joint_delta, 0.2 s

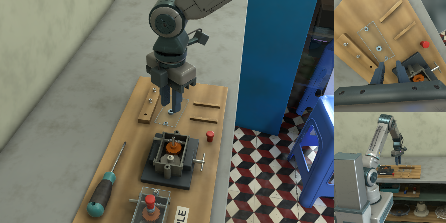R joints 16 40 16 90 -13 52 -59, 622 -49 902, 0 0 -100, -89 45 0, 26. Torso joints 492. Camera 414 541 1438, 26 -70 -67, -94 -34 -1

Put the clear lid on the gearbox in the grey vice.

R528524521480476503398500
